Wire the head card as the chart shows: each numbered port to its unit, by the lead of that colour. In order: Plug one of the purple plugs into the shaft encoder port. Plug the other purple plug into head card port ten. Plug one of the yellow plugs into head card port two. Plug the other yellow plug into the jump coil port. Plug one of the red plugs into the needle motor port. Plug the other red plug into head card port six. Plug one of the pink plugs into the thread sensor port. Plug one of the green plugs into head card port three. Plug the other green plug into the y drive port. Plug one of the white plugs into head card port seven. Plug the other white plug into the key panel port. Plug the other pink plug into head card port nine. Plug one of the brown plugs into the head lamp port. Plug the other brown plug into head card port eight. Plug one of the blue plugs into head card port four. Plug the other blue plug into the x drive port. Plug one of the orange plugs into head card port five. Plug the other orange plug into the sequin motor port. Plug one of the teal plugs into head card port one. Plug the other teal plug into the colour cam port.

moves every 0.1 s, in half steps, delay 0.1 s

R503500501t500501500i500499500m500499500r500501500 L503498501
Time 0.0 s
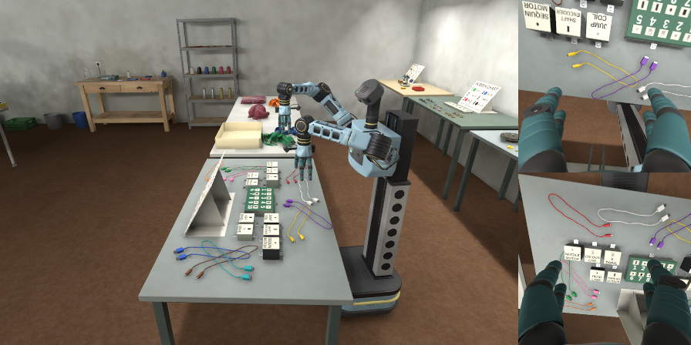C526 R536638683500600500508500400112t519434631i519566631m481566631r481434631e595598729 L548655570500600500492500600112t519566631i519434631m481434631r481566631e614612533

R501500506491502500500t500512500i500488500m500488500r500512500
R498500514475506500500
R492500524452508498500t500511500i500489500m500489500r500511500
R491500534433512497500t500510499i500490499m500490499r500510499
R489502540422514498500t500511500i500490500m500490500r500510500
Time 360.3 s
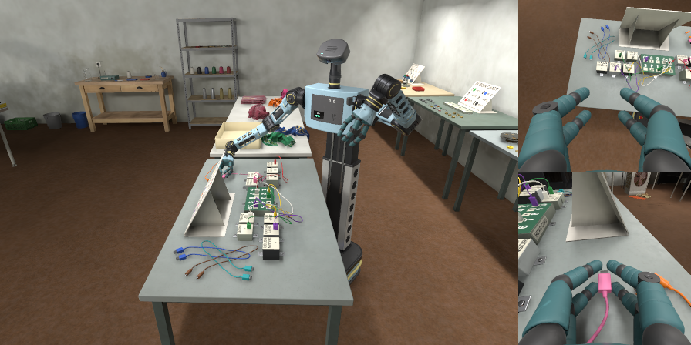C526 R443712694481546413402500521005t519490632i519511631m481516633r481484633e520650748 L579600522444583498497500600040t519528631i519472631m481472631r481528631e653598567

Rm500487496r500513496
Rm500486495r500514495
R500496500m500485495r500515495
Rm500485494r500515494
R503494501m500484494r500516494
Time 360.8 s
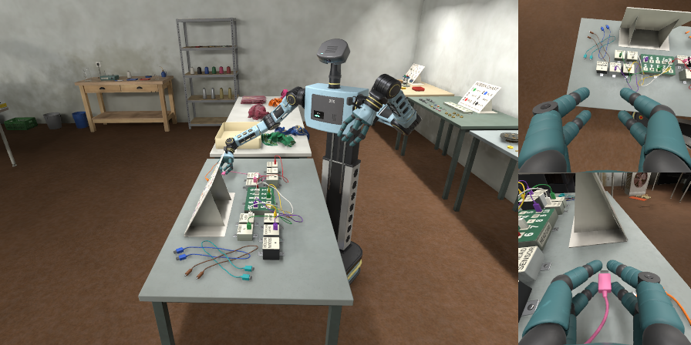C526 R443708694481546413402500521005t519490632i519511631m481516633r481484633e521648751 L579600521444583498497500600040t519528631i519472631m481472631r481528631e653598567

R506472499504496500500m500483493r500517493
R512444498509492500500m500482493r500518493
R521408493515488499500m500481492r500519492
R529382487521480496500m500480491r500520491
R538376478525466496500e469400557
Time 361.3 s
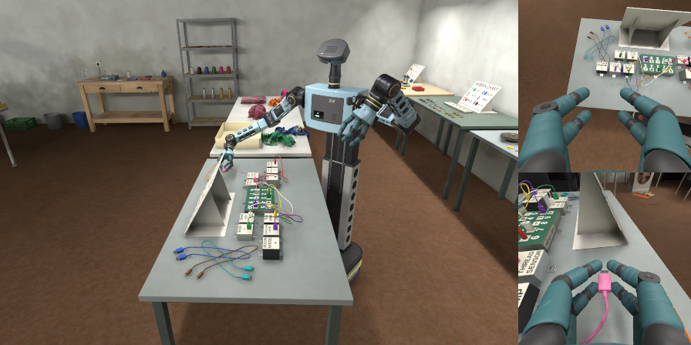C526 R444701693484550415402499518005t519490632i519511631m481515633r481485633e522644757 L579600522444583498497500600040t519528631i519472631m481472631r481528631e653598567

R545388470530452498500m500479490r500521490
R546418467531440499500m500478490r500522490
R544444468530432502500m500478489r500523489
R543462471530428505500m500477489
R543470475529428508500m500476488r500524488
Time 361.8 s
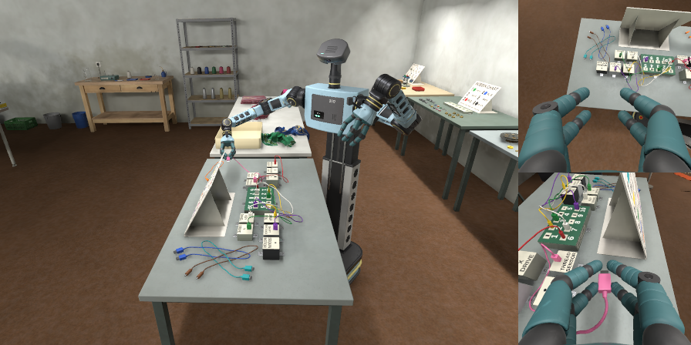C526 R453681688509566426401499486005t519490632i519511631m481515633r481485633e513625763 L579600522444583498497500600040t519528631i519472631m481472631r481528631e653598567

R543472478528430510500r500525488
R544472481527430513500m500475487r500526487
R544472481524430517500m500474487
R544474481523430517500m500474486r500527486
R545476479519430519500m500473486
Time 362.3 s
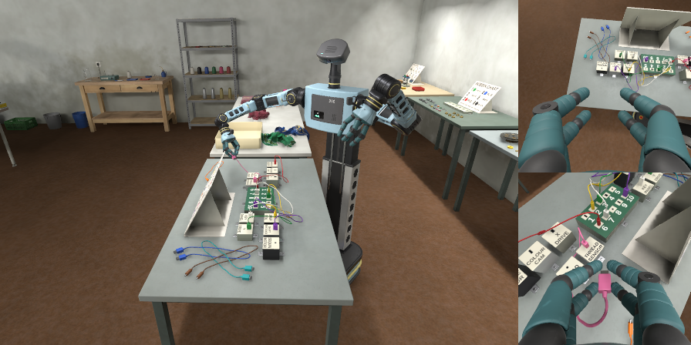C526 R462676683535580452420499440005t519490632i519511631m481515632r481485633e503618756 L579599522444583498497500600040t519528631i519472631m481472631r481528631e654598567

R545476479518430522500m500472486r500528485
R546476480517430523500m500472485r500529485
R547476482514430527500m500471485r500530484
R547476482511430526500m500470484r500530483
R545476483509430527500r500531483
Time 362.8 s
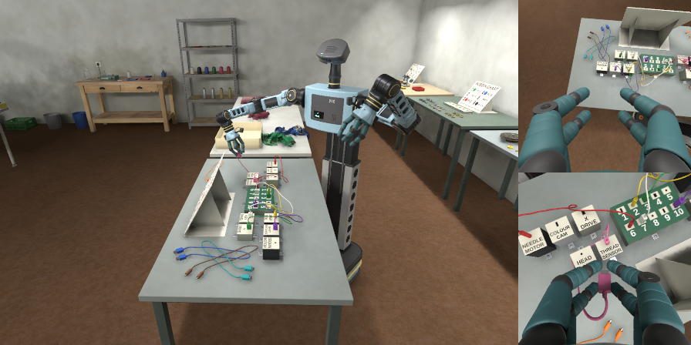C526 R471672679538591482458499409005t519490632i519511631m481515632r481485632e499621749 L579600521444583498497500600040t519528631i519472631m481472631r481528631e654598567

R544478486505430527500m500469483r500532482
R544478486503430528500m500468482r500532481
R544480488499430528500r500533481
R542478489498432526500m500467481r500533480
R537482492496440522500r500534480
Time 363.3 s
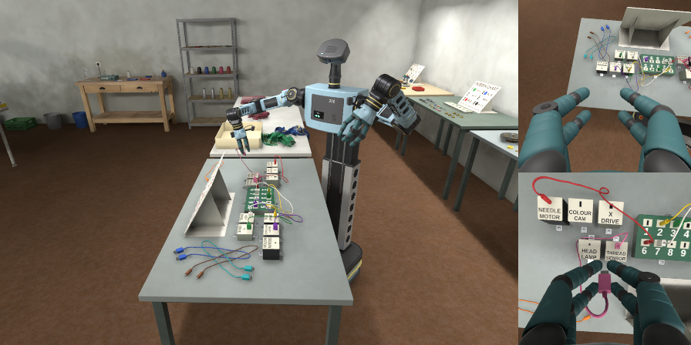C526 R480668676523597501507500400005t519490632i519511631m481515632r481485632e498622746 L579600521444583498497500600040t519528631i519472631m481472631r481528631e654598567

R530484493496452518500m500466480r500535479
R518490495497470511500
Rm500465479r500536478
Rm500464479r500536478
Rm500464478r500537477
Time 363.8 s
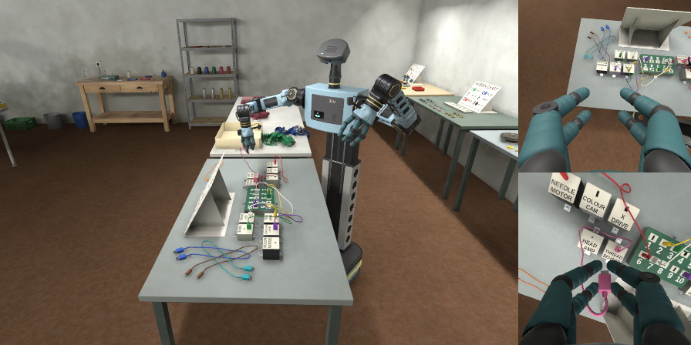C526 R485665675509599504538500407005t519490632i519511631m481515632r481485632e498620746 L580600521444583498497500600040t519528631i519472631m481472631r481528631e654598567

R502500504m500463477r500537476
hold
Rm500462477r500538476
Rm500462476r500538476
R503500494499496503500m500461475r500539475
R508504473497484506500
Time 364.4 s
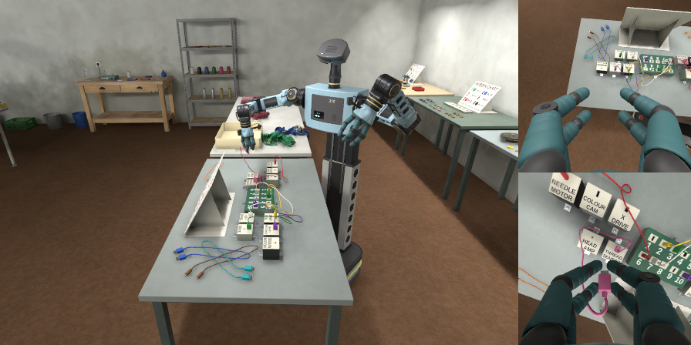C526 R485665675510599504538500408005t519490632i519511631m481515632r481485632e498620747 L580600521444583498497500600040t519528631i519472631m481472631r481528631e654598567

R516508444495468512500
R522512412490452516500
R526516389487440518500
R528518377483434520500
R528518372481430519500
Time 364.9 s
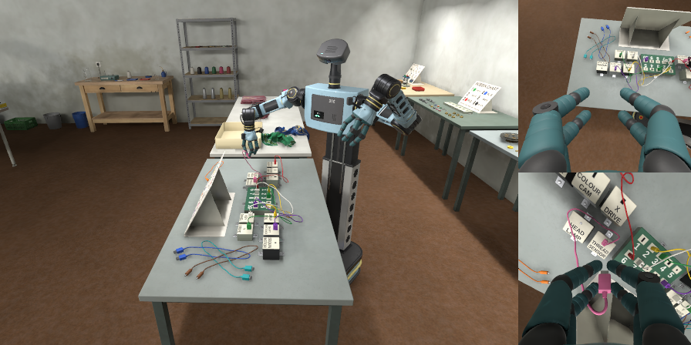C526 R488667660501600500562500421005t519490632i519511631m481515632r481485632e496628736 L579600521444583498497500600040t519528631i519472631m481472631r481528631e653598567

R528518372478428518500
R525518372475428517500
R524520370474430516500
R523526371472430512500
R519540373473432509500
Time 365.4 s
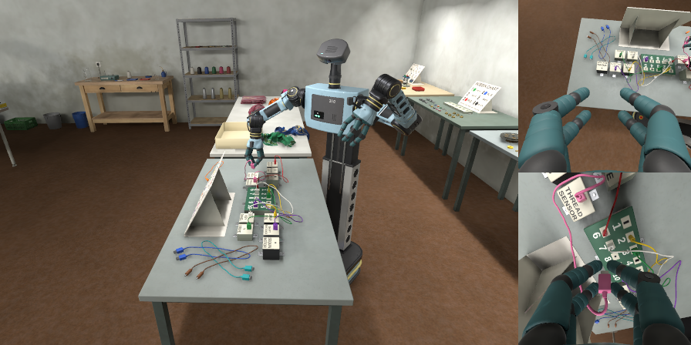C526 R493672633493598484592500461005t519490632i519511631m481515632r481485632e496635718 L580600521444583498497500600040t519528631i519472631m481472631r481528631e654598567

R512562385472440508500
R504594412473458505500
R497614443477474503500
R493612470481488503500
R494590488
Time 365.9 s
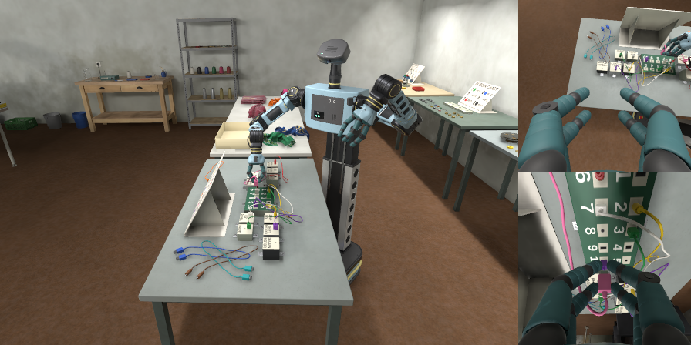C526 R495688612498594467600500494005t519490632i519511631m481515632r481485632e500640708 L580600521444583498497500600040t519528631i519472631m481472631r481528631e654598567

R495554498492500502500
hold
R499508503
hold
hold
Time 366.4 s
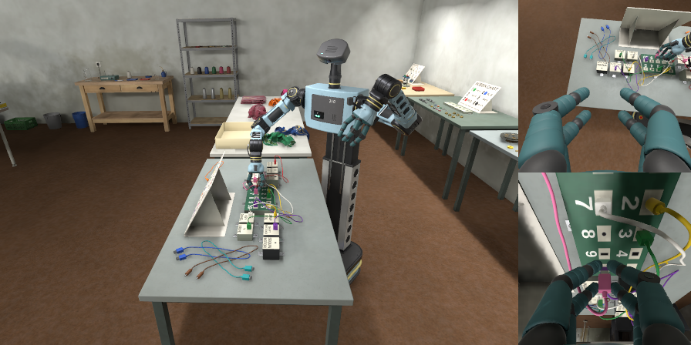C526 R494697611498593463600500495005t519490632i519511631m481515632r481485632e503644708 L580600521444583498497500600040t519528631i519472631m481472631r481528631e654598567

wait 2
R500518504
R500538504499498498500
R500554504
R499556503
R499542503
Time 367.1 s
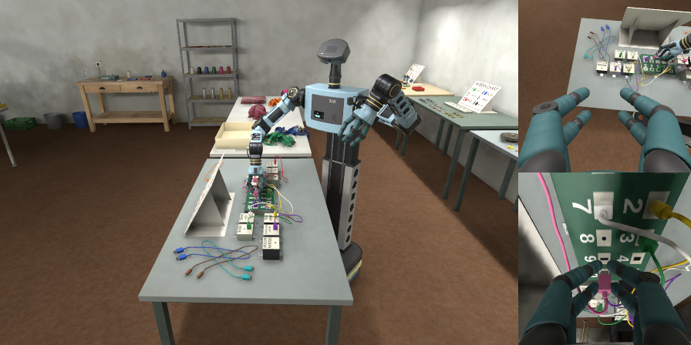C526 R494702611498593463600500495005t519490632i519511631m481515632r481485632e504645708 L580600521444583498497500600040t519528631i519472631m481472631r481528631e654598567

R500528504
R502514504
R502510504
R500508504
R500506504503500501500
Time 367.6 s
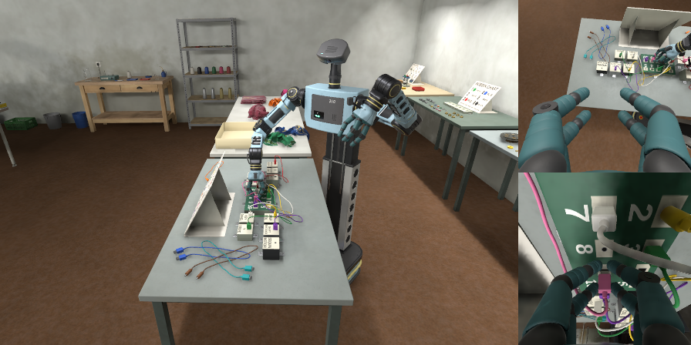C526 R494708611499593462600500495005t519490632i519511631m481515632r481485632e505647708 L580600521444583498497500600040t519528631i519472631m481472631r481528631e654598567

R499502503515500499500
R501500502530500498500
R500498500542500498500
R500496500546500498500
R501498502536500499500
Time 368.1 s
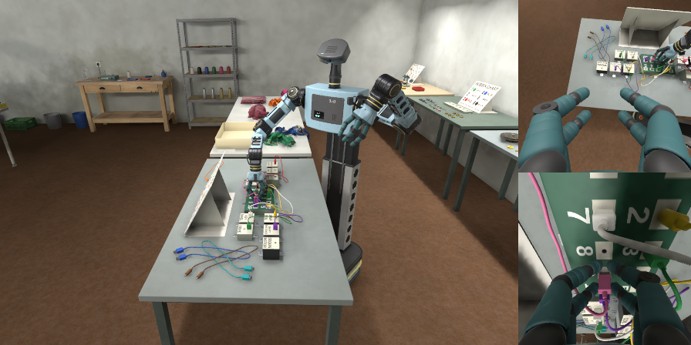C526 R494708611499596474600499495005t519490632i519511631m481515632r481485632e506645701 L580600521444583498497500600040t519528631i519472631m481472631r481528631e654598567

R500498504
hold
hold
hold
hold
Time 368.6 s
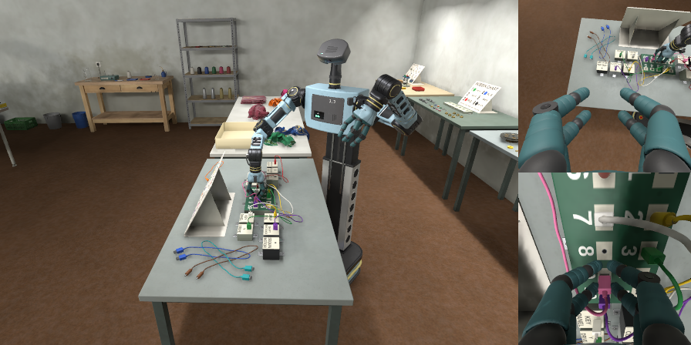C526 R494708611500599488600500495005t519490632i519511631m481515632r481485632e506643693 L580600521444583498497500600040t519528631i519472631m481472631r481528631e654598567

R500506509
R501510511
R499514512
R500518509
R500520509
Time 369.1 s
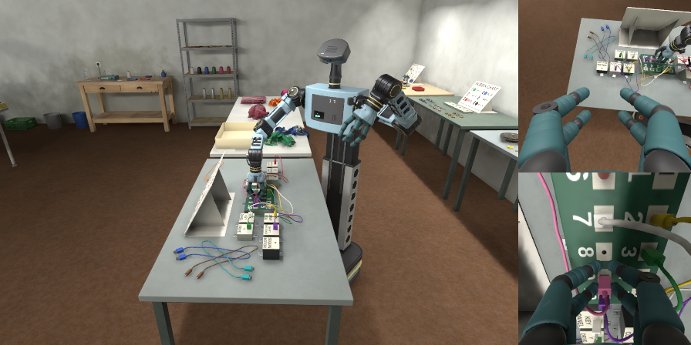C526 R494708612499599488600500495005t519490632i519511631m481515632r481485632e506643694 L580600521444583498497500600040t519528631i519472631m481472631r481528631e654598567

R500522509
hold
R499514507
hold
hold
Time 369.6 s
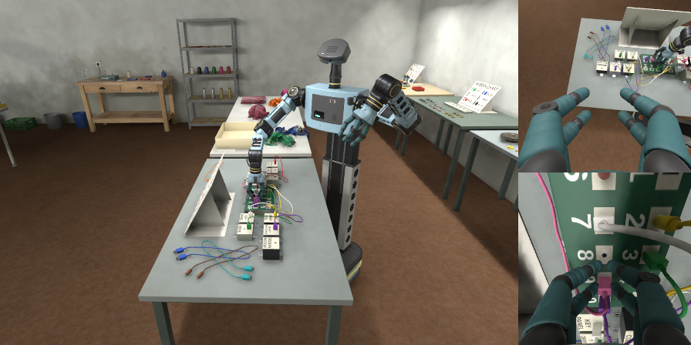C526 R494709612499599488600500495005t519490632i519511631m481514632r481485632e507644694 L580600521444583498497500600040t519528631i519472631m481472631r481528631e653598567

hold
R500506504
R501498506
R500496504
R500496504
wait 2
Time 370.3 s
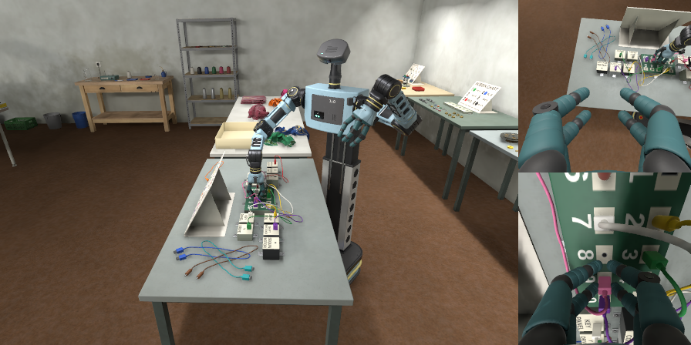C526 R494709612500599489600500495005t519490632i519511631m481515632r481485632e507644694 L579600521444583498497500600040t519528631i519472631m481472631r481528631e654598567

R501502506
R500506504t500494499i500505499m500466477r500534477
Rt500482499i500517499m500478483r500523483
Rt500483500i500517500m500480485r500520485
Rt500488500m500483487r500517487
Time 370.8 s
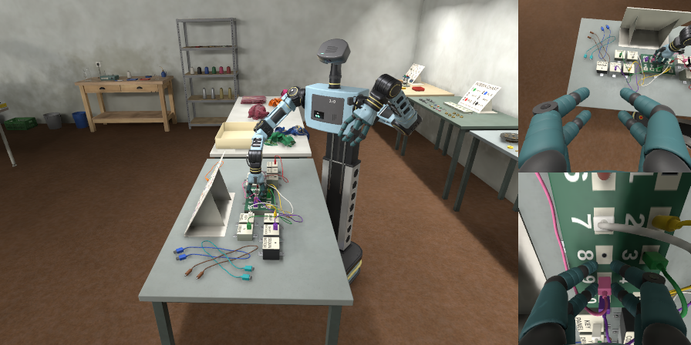C526 R494710612499599489600500495023t519480631i519519631m481515630r481485630e507644694 L580600521444583498497500600040t519528631i519472631m481472631r481528631e654598567

Rm500485490r500515489
Rm500487492r500513492
Rm500489494r500511494
Rm500491496r500509496
Rm500494497r500507497
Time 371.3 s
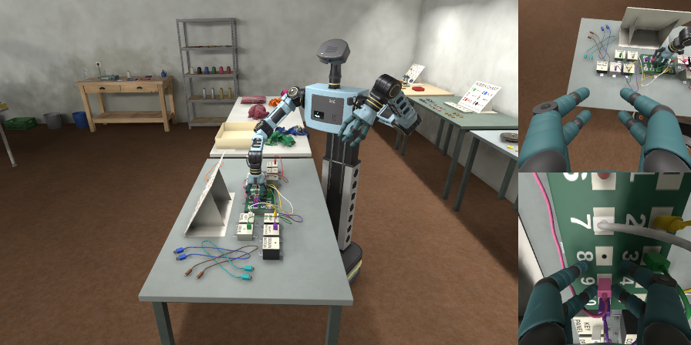C526 R494710612500599489600500495040t519472631i519528631m481515627r481484627e507644693 L580600521444583498497500600040t519528631i519472631m481472631r481528631e654598567

Rm500496498r500505498
Rm500498499r500503499
Rm500500501r500501500
R500498504m500502501r500499501
R500498504m500504502r500497502
Rm500505502r500495502
Rm500508502r500493502
Rm500508502r500492502
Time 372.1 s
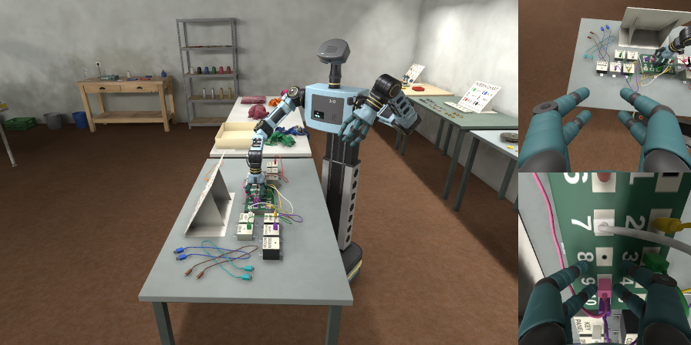C526 R494710612499599489600500495040t519472631i519528631m481520629r481481629e507644693 L580600521444583498497500600040t519528631i519472631m481472631r481528631e654598567

R499500503r500492502
Rm500504501r500493501
R500500504r500494501
hold
hold
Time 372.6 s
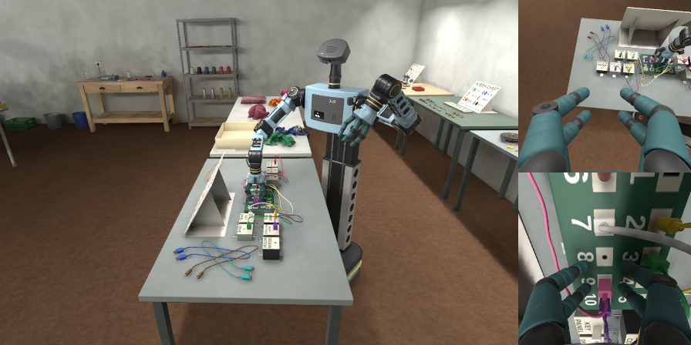C526 R494710612499599489600500495040t519472631i519528631m481528631r481472631e507644693 L580600521444583498497500600040t519528631i519472631m481472631r481528631e654598567

hold
R499442503504500500500
R498384501509500500500r500499500
R500336500515500499500
R501330502520500499500
R501374502r500501500
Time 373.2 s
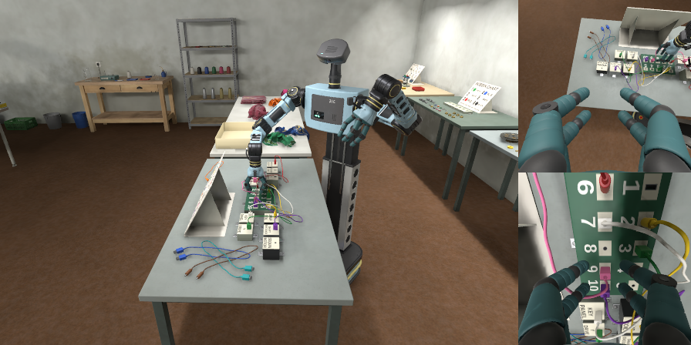C526 R494696612499600493600500495040t519472631i519528631m481528631r481470631e504640693 L580600521444583498497500600040t519528631i519472631m481472631r481528631e654598567

R501428502511500499500r500502500
hold
hold
hold
hold
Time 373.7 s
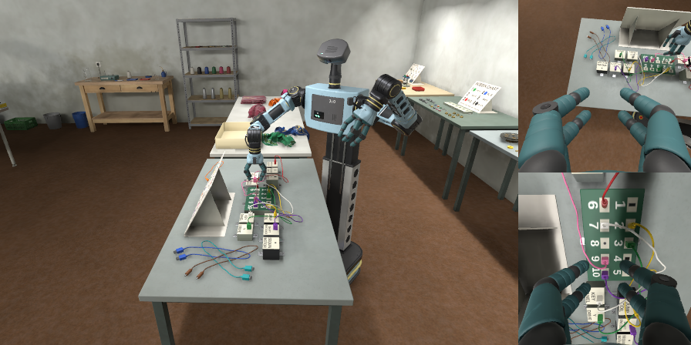C526 R494681612500600500600500495040t519472631i519528631m481528631r481471631e502634689 L580600521444583498497500600040t519528631i519472631m481472631r481528631e654598567

B501501500
B505504500
B511509500
B517514500
B523519500
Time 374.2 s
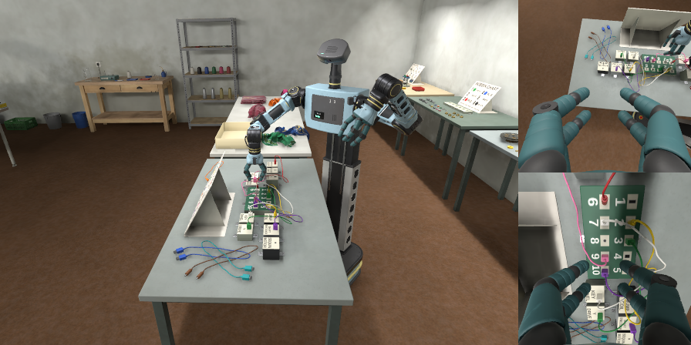C526 R494680610500600500600500495040t519472631i519528631m481528631r481472631e502634686 L579599519444583498497500600040t519528631i519472631m481472631r481528631e653598565

B529524500
B534529500
B538532500
B542536500
B546539500
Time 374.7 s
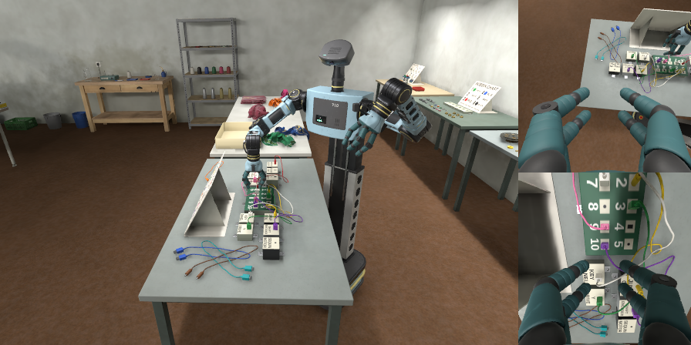C526 R492680587500600500600500495040t519472631i519528631m481528631r481472631e501634666 L578600496444583498497500600040t519528631i519472631m481472631r481528631e652598545

B550542500
B553544501
B555546501
B557548500
B558549500
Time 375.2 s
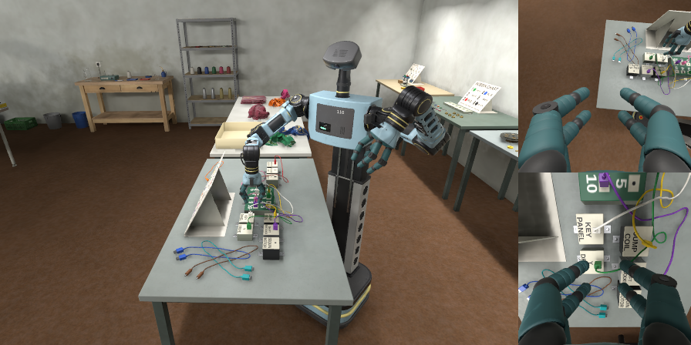C526 R491681552500600500600500495040t519472631i519528631m481528631r481472631e499634632 L577600461444583498497500600040t519528631i519472631m481472631r481528631e651598511

B558549500
B557548500
B557547500
B556546500
B554545500
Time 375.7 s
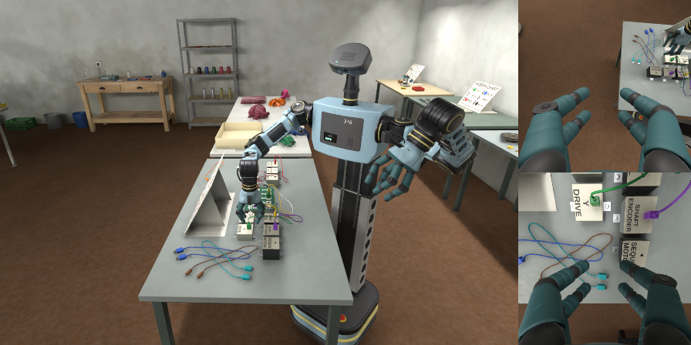C526 R489680513500600500600500495040t519472631i519528631m481528631r481472631e497634593 L575600422444583498497500600040t519528631i519472631m481472631r481528631e649598472

B550543500
B547540501
B544537501
B540533500
B534529500
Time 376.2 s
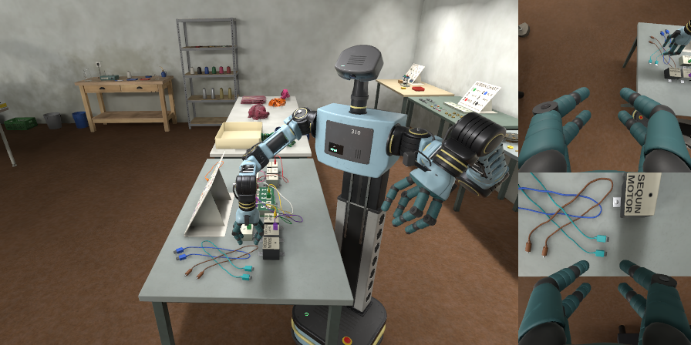C526 R488680481500600500600500495040t519472631i519528631m481528631r481472631e495634560 L574600390444583498496500600040t519528631i519472631m481472631r481528631e648598439

B529525500
B524520500
B519515500
B512510500
B506506500
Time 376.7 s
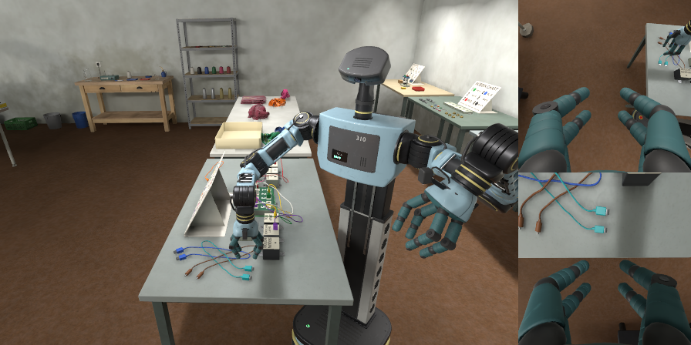C526 R487681464500600500600500495040t519472631i519528631m481528631r481472631e494634541 L573600373444583498496500600040t519528631i519472631m481472631r481528631e647598420

hold
hold
hold
hold
hold
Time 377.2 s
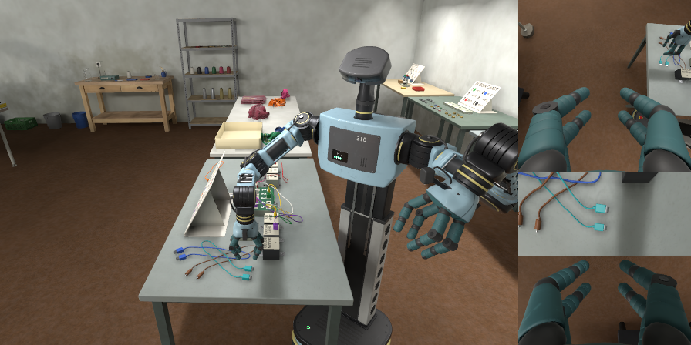C526 R487680463500600500600500495040t519472631i519528631m481528631r481472631e495634539 L573599372444583498497500600040t519528631i519472631m481472631r481528631e647598418

hold
hold
hold
R474496523509488500500
R444496540518474500500
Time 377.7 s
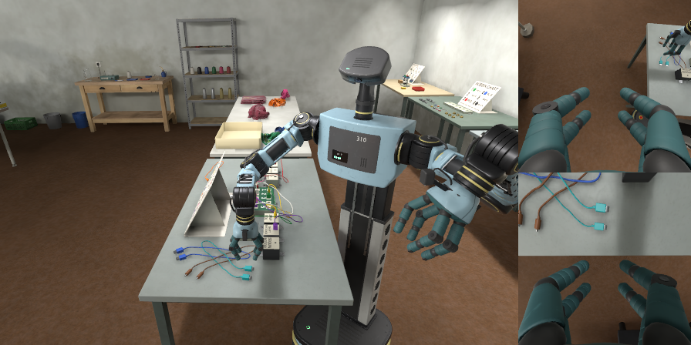C526 R487680463500600500600500495040t519472631i519528631m481528631r481472631e495634539 L573600372444583498497500600040t519528631i519472631m481472631r481528631e647598418

R410494561530456502500
R392494570537442506500
R388492575541432510500
R392492570541426514500
R399492566541424519500
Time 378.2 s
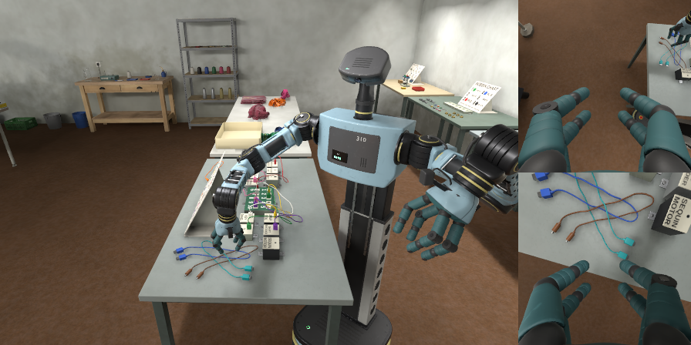C526 R468680475493597521595500530040t519472631i519528631m481528631r481472631e492627538 L573600372444583498496500600040t519528631i519472631m481472631r481528631e647598418

R403492564539424523500
R406492563536424526500
R407494564532424531500
R409496563529422534500
R412498564526422536500t500504500i500496500m500496500r500504500
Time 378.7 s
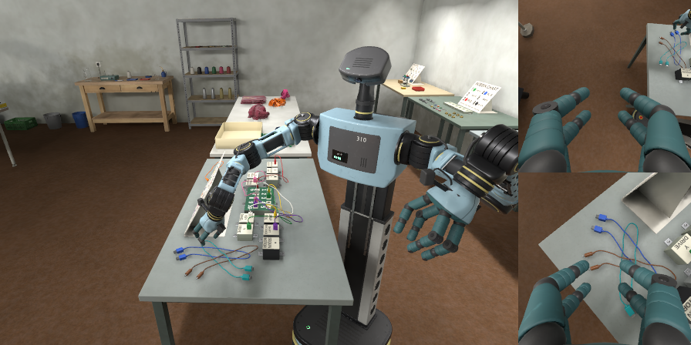C526 R447678488462586533566500575040t519472631i519528631m481528631r481472631e488623542 L573600372444583498497500600040t519528631i519472631m481472631r481528631e647598418

R413498566520422539500t500507498i500489497m500489497r500512497
R415506567516424539500t500504500i500496500m500497500r500504500
R415532570512428541500t500508498i500487497m500487497r500514496
R417564570508434541500t500499501i500503501m500503501r500497501
R424600567503444537500i500503501m500503501
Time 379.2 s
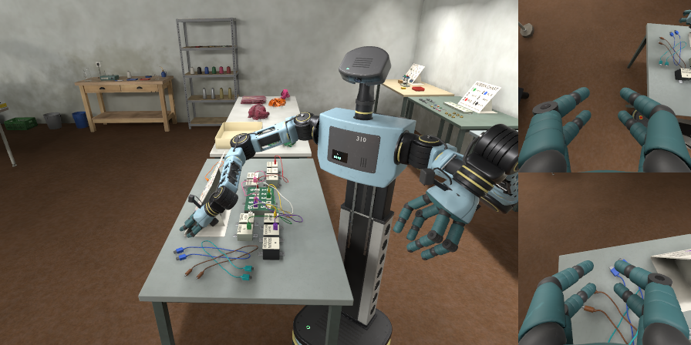C526 R428680500427567513518500598023t519479630i519519630m481519630r481482630e483621563 L573600372444583498497500600040t519528631i519472631m481472631r481528631e647598418

R434622559502454530500
R449620549500464522500
R463600537498474517500
R479564525497484511500
R491532514
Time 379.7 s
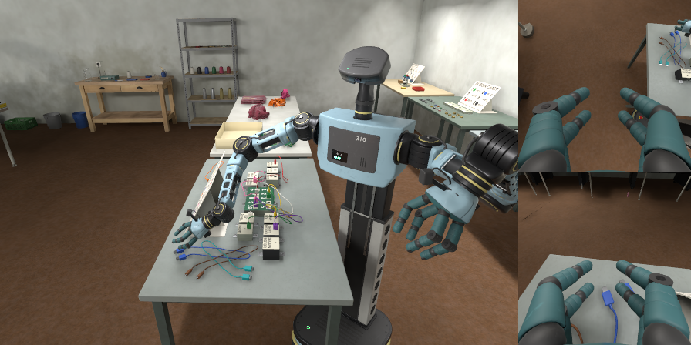C526 R415701510415551492490499599031t519476631i519523631m481524631r481476631e485627572 L573600372444583498497500600040t519528631i519472631m481472631r481528631e647598418

hold
hold
hold
hold
R501522502500504500500
R503544501500508500500
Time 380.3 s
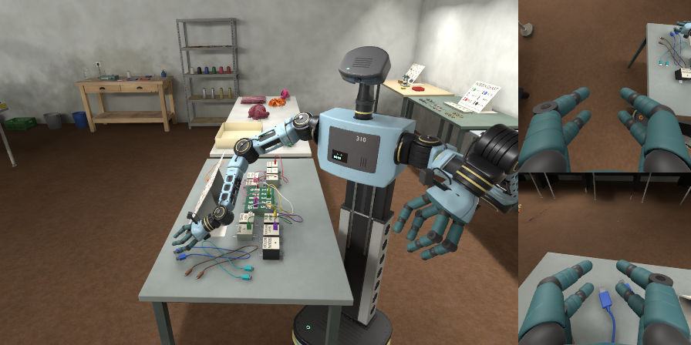C526 R415704511414550489488500599031t519476631i519523631m481524631r481476631e486629572 L573600372444583498497500600040t519528631i519472631m481472631r481528631e647598418

R504562503500508500500
R503564501
R504556503
R504542503
R504528503
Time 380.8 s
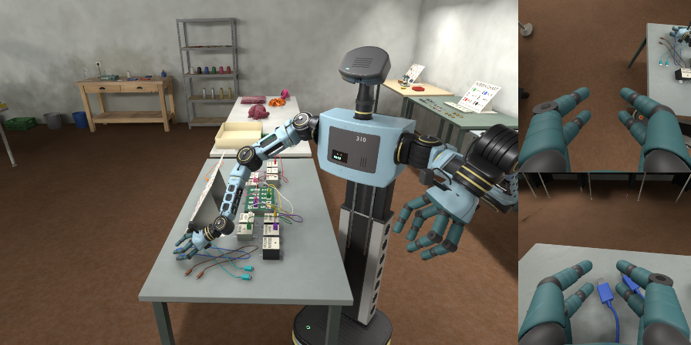C526 R415716511414550493492500600031t519476631i519523631m481524631r481476631e489636565 L573600372444583498497500600040t519528631i519472631m481472631r481528631e647598418

R503518501
hold
Rt500505500i500495500m500495500r500505500
Rm500495500
Rt500505500i500495500r500505500
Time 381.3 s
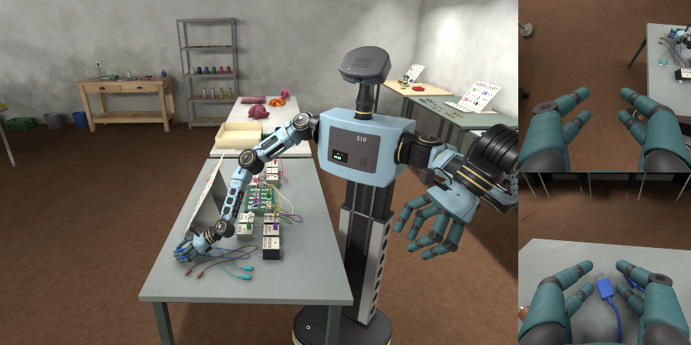C526 R415719511414550493492500600027t519478631i519522631m481523631r481477631e491638562 L573600372444583498497500600040t519528631i519472631m481472631r481528631e647598418

Rt500505500i500495500m500495500r500506500
Rt500505500i500495500m500495500r500506500
Rt500505500i500495500m500495500r500506500
Rt500505500i500495500m500494500r500506500
Rt500505500i500495500m500499499r500501499
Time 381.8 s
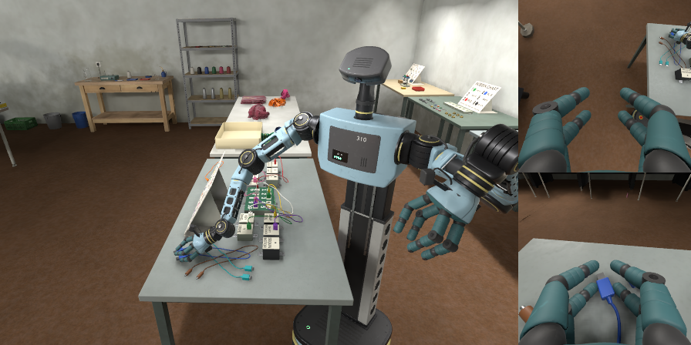C526 R415719511414550493492500600013t519486631i519515631m481519632r481482632e491638562 L573600372444583498497500600040t519528631i519472631m481472631r481528631e647598418

Rt500505500i500495500m500499499r500501499
Rt500505500i500495500
Rt500505500i500495500
Rt500505500i500495500
Rt500502499i500496499m500496499r500505499
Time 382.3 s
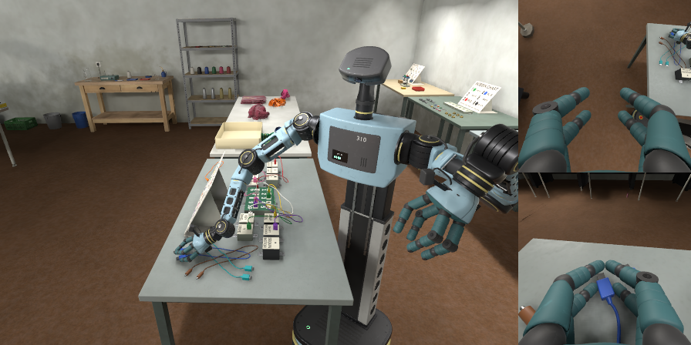C526 R415719511414550493492500600000t519493631i519508631m481519631r481482631e491638562 L573600372444583498497500600040t519528631i519472631m481472631r481528631e647598418

Rt500510494i500484491m500482493r500519492
Rt500508495i500486492m500484494r500516493
Rt500505497i500491495m500487496r500513495
Rt500499500i500499499m500491499r500508499
R502496504t500495501i500505501m500494500r500506500
R501490502t500494501i500505501m500494500r500506500
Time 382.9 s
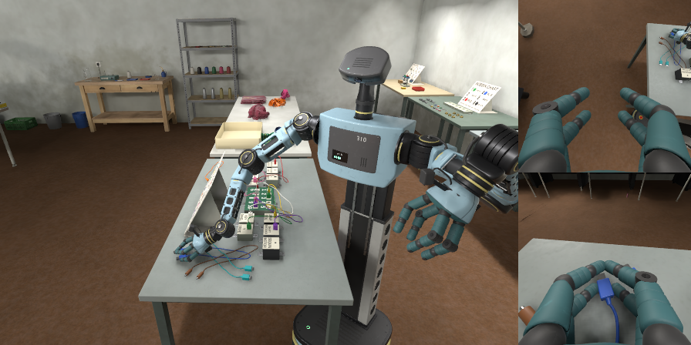C526 R415719511414550493492500600000t519494630i519506630m481517631r481484631e491638562 L573600372444583498497500600040t519528631i519472631m481472631r481528631e647598418

R502476495500494500500t500496501m500492500r500508499
R503464480500486500500m500491498r500509498
R508466451500468500500i500501500m500490498r500510497
R512480424500452500500t500501500m500489497r500512497
R513506426500452500500m500488497r500513496
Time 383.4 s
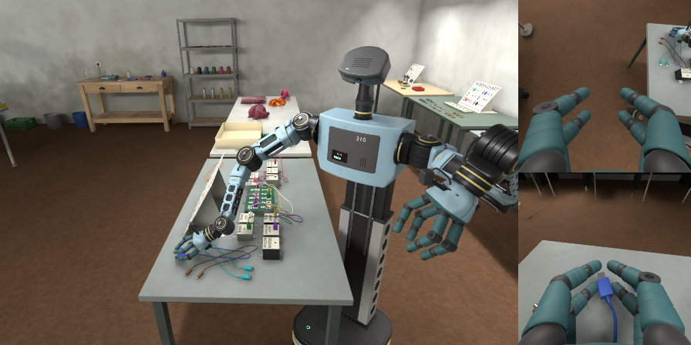C526 R415715507414550487485500599006t519489631i519511631m481516633r481483633e489635565 L573600372444583498497500600040t519528631i519472631m481472631r481528631e647598418

R510528445500464500500i500499500m500487496r500514496
R507532469500480500500m500486495r500515495
R503524489m500485495r500516494
R504512498m500484494r500517493
Rr500518493
